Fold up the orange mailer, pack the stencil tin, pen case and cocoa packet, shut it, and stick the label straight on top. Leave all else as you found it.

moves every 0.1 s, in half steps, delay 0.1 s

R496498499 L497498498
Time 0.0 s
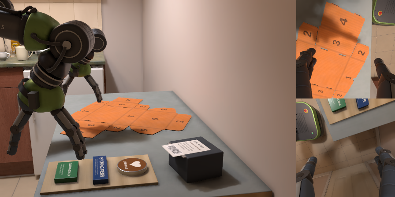C516 R449571402500600500600500494126t500425646i512574647m488574647e385484399 L434584550500600500400500506126t500575645i512426647m488426647e373500525

hold
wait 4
R494496498
hold
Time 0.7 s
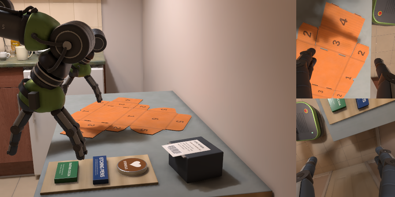C516 R449571402500600500600500494126t500425646i512574647m488574647e385484399 L434584549500600500400500506126t500575645i512426647m488426647e373500525

hold
hold
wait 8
R496500499500504497500t500501500i500499500m500499500 L502496497500498497500t500499500i500501500m500501500
R498518499492522487500t500509500i500491500m500491500 L529494481503484485500t500491500i500509500m500509500
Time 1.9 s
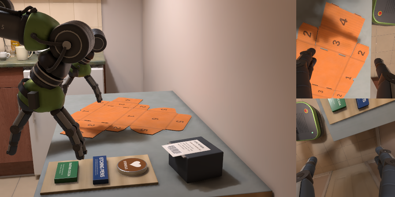C516 R449571402500600500600500494126t500425646i512574647m488574647e385485399 L434584549500600500400500506126t500575645i512426647m488426647e373500525

R500540497485542477500t500512500i500488500m500488500 L557492463506466472500t500488500i500512500m500512500
R495552496482558470500t500511500i500489500m500489500 L568486438505450466500t500489500i500511500m500511500
R487550498484566468500t500510499i500490499m500490499 L562476422500438470500t500489500i500511500m500511500
R476540499488572469500t500511500i500489500m500489500 L551468411494434478500t500489500i500511500m500511500
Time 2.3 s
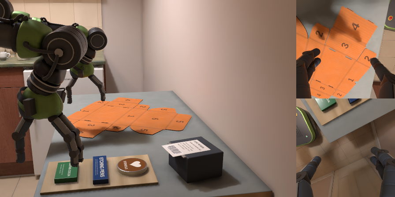C516 R449577402511599491595487472107t500437646i512561647m488561647e375495400 L444582543513599504402514486108t500563646i512438647m488438647e372501522

R466532502492574470500t500511500i500489500m500489500 L538464404489432482500t500489500i500511500m500511500
R455524504497576473500t500512500i500488500m500488500 L527458398485432484500t500489500i500511500m500511500
R445516507501576476500t500511498i500489497m500489497 L515456395480432483500t500489498i500511497m500511497
R435506512504576481500t500511494i500489493m500489493 L503452391476436482500t500489494i500511493m500511493
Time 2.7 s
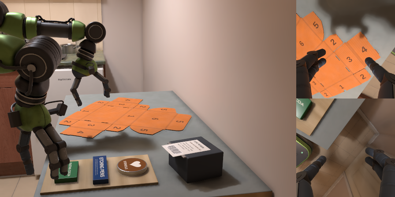C516 R444582402520596479572471437080t500450646i512548647m488548647e358507400 L451577527522597505417522449082t500550646i512451647m488451647e367505517

R424500516507576483500t500512488i500488487m500488487 L493450388470440483500t500488489i500512488m500512488
R416490520513578485500t500512485i500488486m500488486 L476448391467450488500t500487485i500512486m500512486
R410484526518578489500t500511489i500490490m500490490 L458446395464460496500t500489489i500511490m500511490
R404474529524576491500t500502499i500499499m500499499 L431444405465476507500t500498499i500501499m500501499
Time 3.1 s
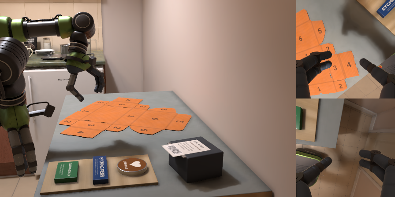C516 R432582405519595474534469411049t500466633i512532633m488532633e339516399 L450568509530595499440518422050t500534634i512467634m488467634e356511513

R398466534528574496500t500509497i500494498m500494498 L413444416469488515500t500491497i500506498m500506498
R394456539532572496500t500499500i500498499m500498499 L426458441479498515500t500499500i500501499m500501499
R393446545536570499500t500509495i500491496m500491496 Lt500492496i500509495m500509495
R393438548538566503500t500499499i500500499m500500499 Lt500501499i500500499m500500499
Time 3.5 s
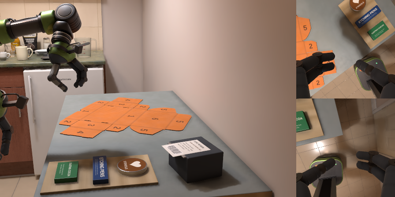C516 R416577411513598483492484402039t500471630i512528631m488527631e318519398 L438560496524596486446501416039t500528631i512472631m488472631e348515511

R395432552541562505500i500501500m500501500 Lt500501499
R399424553542558506500
R408424552541550508500
R434442536531534505500
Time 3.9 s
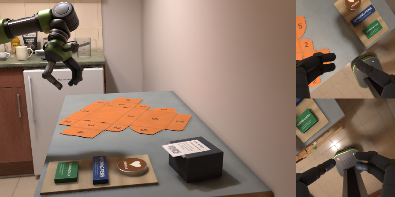C516 R399565420508600502458505409039t500471629i512527630m488527630e299519397 L437560495523596485445500416040t500529630i512472630m488472630e348515511

R463468520
hold
R497498500502502501500
hold
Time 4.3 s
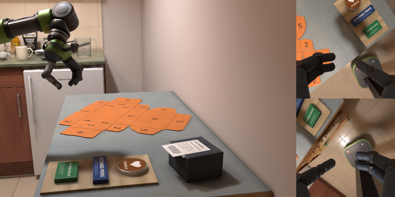C516 R392560424507599512448514416039t500471629i512528630m488528630e294518397 L437560495523596485445500416040t500529630i512472630m488472630e348515511

hold
hold
R496498499 L496498499
R493498500 L494496498
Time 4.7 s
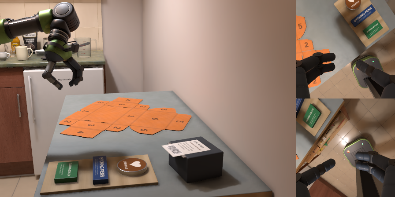C516 R393560424507599512448514416039t500471629i512528630m488528630e294518397 L437560495523596485445500416040t500529630i512472630m488472630e348515511

hold
L496498499
hold
hold
B501502501
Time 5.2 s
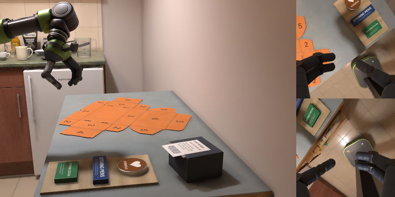C516 R392560424507599512448514416039t500471629i512528630m488528630e293518397 L436560495523596485445500416040t500529630i512472630m488472630e347515511

B502508502
B504516505
B507525508
B509534511
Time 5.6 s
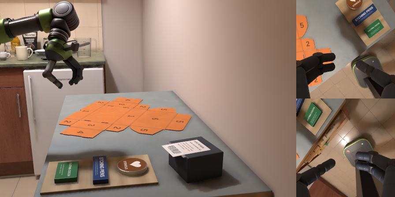C516 R393560428507599512449514415039t500471629i512528630m488528630e296518403 L437559500523596486446500416040t500529630i512472630m488472630e349515518

R501500508 B511542512
B513548514
B514553516
B515558518
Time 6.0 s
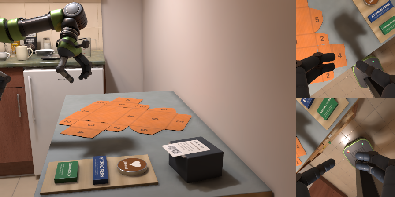C516 R401560452506599512452514413039t500471629i512528630m488528630e305518423 L441560525524596486450500414040t500529630i512472630m488472630e352515540

B516561519
B516564520
B516565521
B517565520
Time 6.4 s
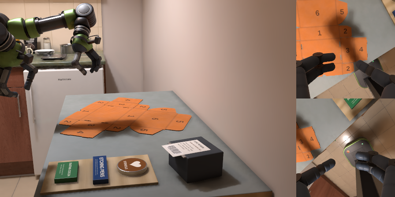C516 R409560484506599512458514410039t500471629i512528630m488528630e315518451 L445560560525596488455500411040t500529630i512472630m488472630e355515571

B517564520
B516562519
B515558518
B514553516
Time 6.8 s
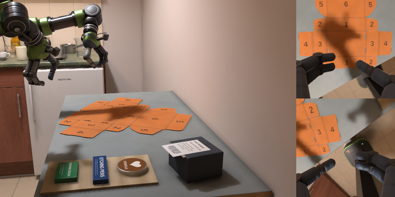C516 R415560519505599512463513408039t500471629i512528630m488528630e323518479 L447560597525596489460500408040t500529630i512472630m488472630e356515601

B513548515
B511541513
B509534511
B507526508
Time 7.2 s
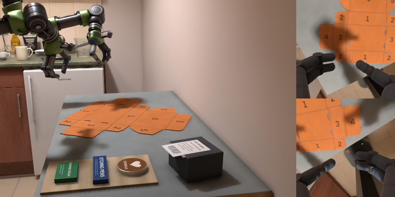C516 R419560544504599512467513407039t500471629i512528630m488528630e328518499 L447560624526596490464500407040t500529630i512472630m488472630e356515621

B505517505
B502508503
hold
hold
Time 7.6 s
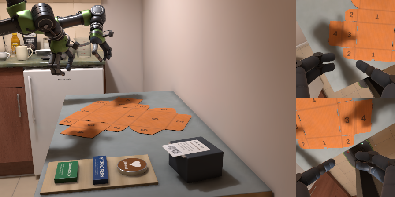C516 R420560552504599513468513406039t500471629i512528630m488528630e329518504 L447560632526596490466500406040t500529630i512472630m488472630e356515627

hold
hold
hold
hold
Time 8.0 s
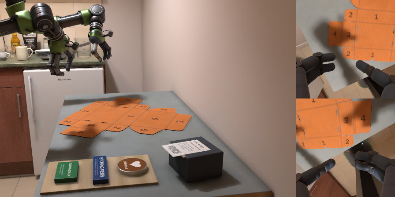C516 R419560551504599513468514406039t500471629i512528630m488528630e329518503 L446560631526596491466500406040t500529630i512472630m488472630e356515627

R497506500e500508500 L497506500e500508500
R497520498e500520500 L497518498e500520500
R497536498e500536500 L497534498e500536500
R497550498e502548501 L497550498e502546501
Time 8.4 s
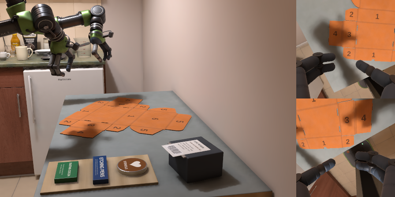C516 R419562552504599513468514406039t500471629i512528630m488528630e329520504 L446562631526596490466500406040t500529630i512472630m488472630e356517627

R498564499e500554500 L498564499e500552500
R500562500e500554500 L500564500e500554500
R500558500e502554501 L500558500e502554501
R498554499e502554501 L498552499e502554501
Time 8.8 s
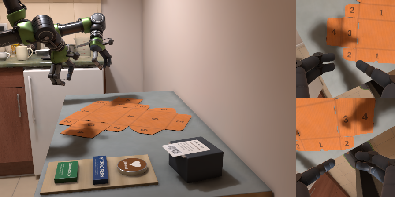C516 R419572551504599513468514406039t500471629i512528630m488528630e329529504 L446572631526596490466500406040t500529630i512472630m488472630e356526627

R498552499e500554500 L498550499e500554500
R496552499e500554500 L497550498e500554500
R497552500e502554501 L498550499e502554501
R497554500e502554501 L498554499e502554501
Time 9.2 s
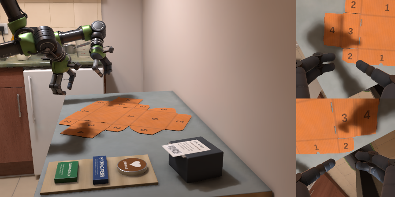C516 R419581551504599513468514406039t500471629i512528630m488528630e329538503 L446581631526596490466500406040t500529630i512472630m488472630e356535627

R498554499e502554501 L498554499e502554501
R498550499e502554501 L497552500e502554501
R498552499e502554501 L497550500e502554501
R498548499e502554501 L497546500e502554501
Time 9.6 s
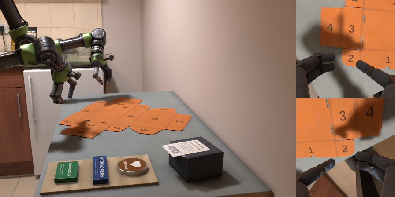C516 R419590551504599513468514406039t500471629i512528630m488528630e329547504 L446590631526596490466500406040t500529630i512472630m488472630e356544627

R498540499e504554501 L498538499e502552501
Re504538501 L498524499e503536500
hold
hold
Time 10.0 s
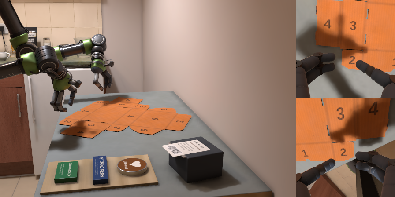C516 R419596551504599513468514406039t500471629i512528630m488528630e329554504 L446596631526596490466500406040t500529630i512472630m488472630e356551627

hold
R497538498 L497518498499500509500
R496568495 L497536498497500518500
R495568494 L497550498497498525500
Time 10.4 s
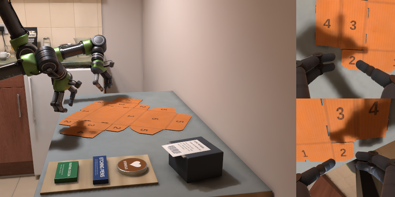C516 R419598551504599513468514406039t500471629i512528630m488528630e329554503 L446597631524597490466499406040t500529630i512472630m488472630e358551627

R498542496501500498500 L498552496497498525500
R497532500 L496554495497498528500
R498534503 L496550495497500528500
R498534503 L498540496497500528500
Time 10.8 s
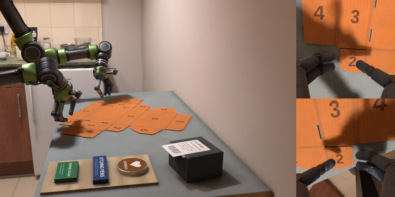C516 R419606551504599513468514406039t500471629i512528630m488528630e328554503 L446605631511599488467493406040t500529630i512472630m488472630e363549628

R499526504 L499526494498500523500
R503514510 L497512488498500516500
R505506516 L493504482
R504500515 L492500484
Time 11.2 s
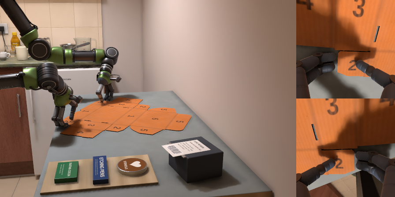C516 R420611552505599513468514406039t500471629i512528630m488528630e329554503 L445611629496599487469486406040t500529630i512472630m488472630e371545630

R501498508500498500500 L489498487500498500500
R494498491500490500500 L466498485500490500500i500501500m500501500
R489498477500482500500 L437500481500482500500
R485500467500476500500m500498500 L416500476500476500500m500504500
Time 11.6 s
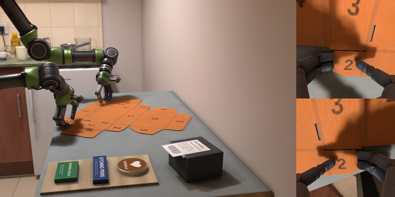C516 R420611553504599513471514405042t500471629i512530631m488530631e329554504 L443611627496599487471486405043t500529630i512469631m488469631e365548628

R483500463501472498500i500497500m500497500 L404500472500474500500i500504499m500504499
R484500461501470498500 L404500469497472500500i500505499m500505499
R486500462500470500500i500496500m500496500 L405502468497470500500m500506499
R487500463500470500500 L406502466497470500500i500506499
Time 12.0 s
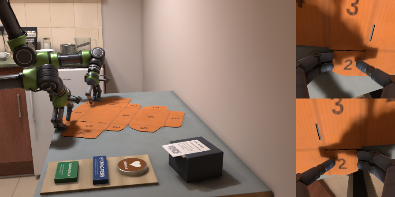C516 R417611546503599514486514402042t500471629i512530631m488530631e328554505 L428611623498599487486486402043t500529630i512469631m488469631e346554623

R488500466500470500500i500495499 L407502464500470500500i500507499m500507499
R486500468502472501500m500495499 L407502462500472500500i500507498m500507498
R488500469502472501500i500495499 L408500460499472502500i500507498m500507498
R488502472500470500500i500494499m500494499 L409500458497472500500i500507498m500508498
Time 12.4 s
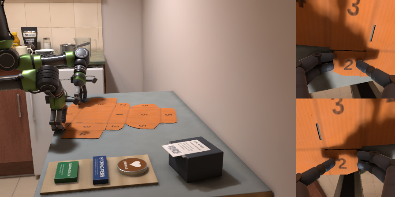C516 R415611540500599514502514401042t500471629i512530631m488530631e330554507 L413611618501599487502487401042t500529630i512470631m488470631e328556617

R490502473500472500500 L415500460497472500500
R494502474500480500500 L437500478498480499500i500508498
R499500474i500493498m500493498 L462500497m500508498
R501498478 L482498511i500507498
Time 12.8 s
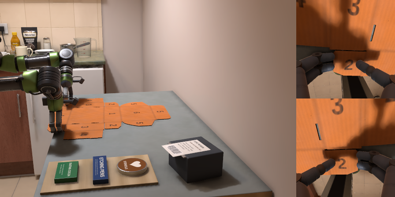C516 R414611536499599514516514402040t500471629i512528631m488528631e332555508 L401611614502599486516486402040t500529630i512472631m488472631e314555613

R506492482 L495492516500498500500
R524474491i500501500m500501500 L519474519i500498500m500498500
R548460498i500504501m500504501 L546460519i500495501m500495501
R580464509 L580464519
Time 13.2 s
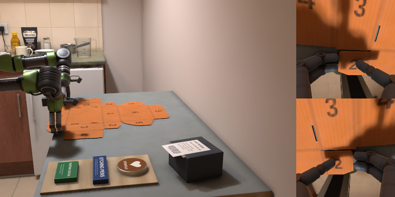C516 R416609533498599514517514402036t500471629i512524629m488524629e335555509 L401609616503599486517486402035t500529630i512477629m488477629e317555614

R606480518m500503501 L606480521
R622494523 L623492521i500498501
R630498526 L629498520
R630498526500498500500 L631498521
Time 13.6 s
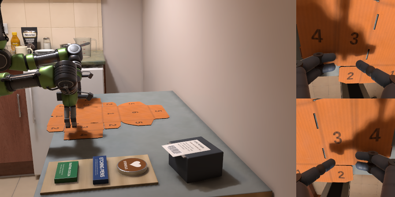C516 R434605536498599514517514402039t500471629i512527630m488527630e354556509 L419605620502599486517486402039t500529630i512472630m488473630e335556620

R629498527 L629498520
R629498527 L629498520
R623498525 L622498520
R587498517 L588498515
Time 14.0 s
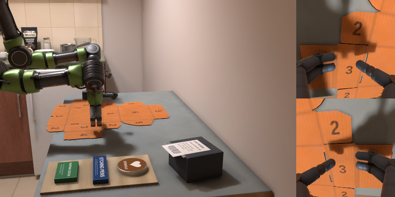C516 R456606540497599514518514403039t500471629i512527630m488527631e377551510 L441606623502599486517486402040t500529630i512472631m488473630e356551625

R546498509
L513498502
hold
hold
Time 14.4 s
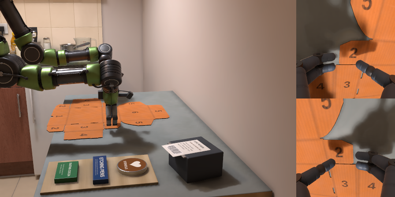C516 R464606542497599514518514403039t500471629i512527630m488527631e382549511 L450606625502599486517486402040t500529630i512472631m488473630e361549627

hold
hold
hold
R500500500 L502500501
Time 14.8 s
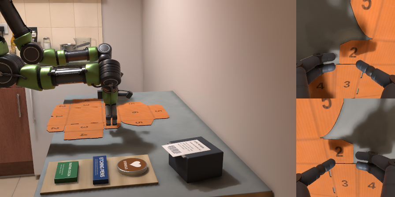C516 R464606542498599514518514403039t500471629i512527630m488527631e382549511 L450606625503599486517486402040t500529630i512472631m488473630e361549627

L500500500
L500500500
R500498500
hold
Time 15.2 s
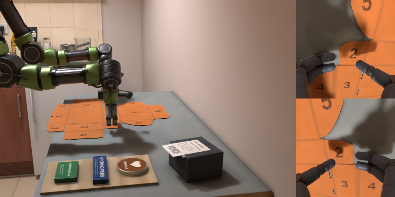C516 R464606542498599514518514403039t500471629i512527630m488527631e382549511 L450606625503599486517486402040t500529630i512472631m488473630e362549627

hold
hold
R497516500 L500516497
R499532502500502500500 L502532494
R498536503 L502534494
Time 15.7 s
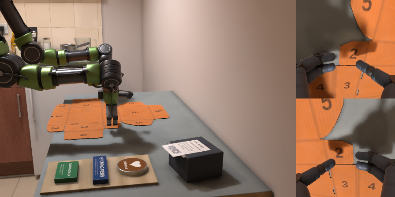C516 R465607542498599514518514403039t500471629i512527630m488527631e383549511 L450607624503599486517486402040t500529630i512472631m488473630e362549627

R499524504 L502526494
R496512512 L501512488
R494504518 L501504481
R494502518 L501500481
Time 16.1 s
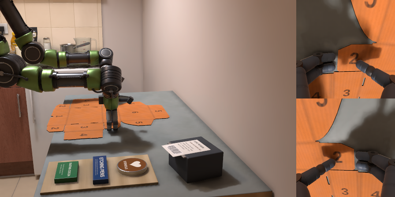C516 R465611543498599514517514402039t500471629i512527630m488528630e383549512 L451611623503599486517486402040t500529630i512472631m488473630e363549626

R495500514 L501500486
R496496509i500499500 L501496488
R497488508 L500488490
R497478508i500496500 L500478490i500504499m500504500
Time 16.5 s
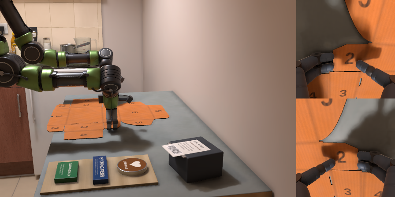C516 R464611545498599513517513402043t500471629i512531631m488531631e383549512 L451611621503599487517487402043t500529630i512469631m488469631e363549626

R496466509m500495499 L498468489i500505499
R495456514i500494499 L498458486i500506498m500506499
R493452517i500493498m500493498 L499450482i500507498m500507499
R491450526503500500500i500492498m500492498 L501448471497502500500i500508498m500508498
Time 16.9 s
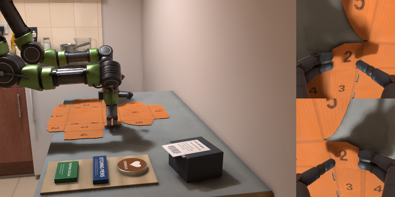C516 R464605546498599513517513402044t500471629i512532632m488532632e382549512 L451606620503599487517487402044t500529630i512468632m488468632e362549625

R491452536506500502500i500491497m500491497 L504450464493502500500i500509498m500509498
R488456543516500505500m500491498 L506456458484500498500i500509498m500509498
R489464549525498506500i500492498 L507464450474500496500i500509498m500509498
R487478552535500506500m500493499 L507478446465500494500
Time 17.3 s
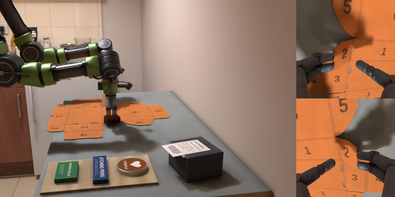C516 R463597551498598518516518403039t500471629i512527629m488527629e382549513 L452597615503598482517482403040t500529630i512472630m488472630e363549625

R488492553540500507500 L509492444460500493500
R488504551541500508500i500499502m500499502 L507504446458500494500i500501501m500501502
R487516548540500510500i500503503m500502503 L507516450460500493500i500497503m500497503
R490530540534500508500i500506504m500506504 L505530459465500494500i500494504m500494505
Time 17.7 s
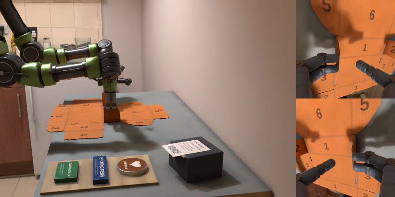C516 R462594560494592538516538409031t500471629i512519627m488519626e382549513 L454594606507592462516462409031t500529630i512481626m488481626e363549625

R492538534531500505500i500507503m500507504 L505538466469500495500i500493503m500493504
R494538525523500502500i500505501m500506503 L503538475478500496500i500495501m500494502
R493540517m500505502 L499540482487500498500m500495501
R493542512507500500500 L498540486494500498500m500496501
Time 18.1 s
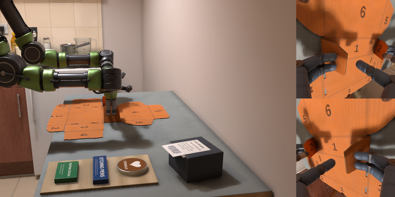C516 R461600566491585552515553416039t500471629i512527631m488527631e383548513 L455601600509585448515447416039t500529630i512473630m488473631e364548626

R495540511 L501540488
R497530508 L501528491
R498510503498500499500 L501510496
R500462497488500499500m500503500 L497462500512500501500m500498500
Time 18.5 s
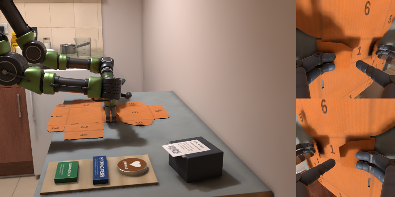C516 R460606568491584554515554417040t500471629i512528631m488528631e384548513 L455606599509584446514446417040t500529630i512472630m488472631e365548626

R500418490476500495500 L497418508525500503500
R505392469459500492500 L493392530542500506500
R511398448447502491500m500500499 L493398554553498509500
R544434440451508492500m500498499 L518434573547492510500m500501499
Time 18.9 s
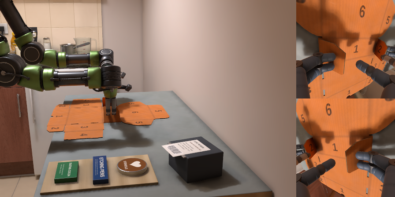C516 R461594565493591540516540410041t500471629i512528631m488530631e382549514 L455594602507592460515460410041t500529630i512472630m488470631e363549624

R580472445464514496500 L555472580536486509500m500502499
R611502453477518498500 L589502582522482507500
R623516456483520500500 L601516582516480505500m500501500
R623524461486520499500 L601524579515480503500
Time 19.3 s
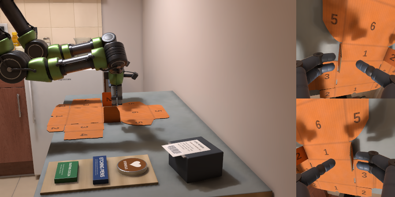C516 R474590555498598521510521403040t500471629i512528631m488529631e394543515 L464590615504598480524479405040t500529630i512472630m488472630e374543627

R606534466487518498500 L591534569513482502500
R571564478491514496500 L561564545
R534590490495508496500 L530590520506494499500
R508578499 L506578505
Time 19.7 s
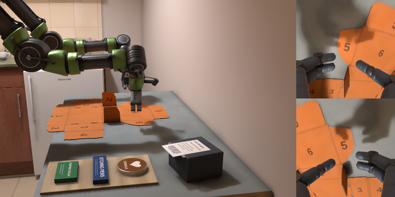C516 R491598550499599514500514401040t500471629i512528631m488529631e406535515 L478598625504599486532486407040t500529630i512472630m488472631e387534631

R499546502 L498546499
hold
hold
hold
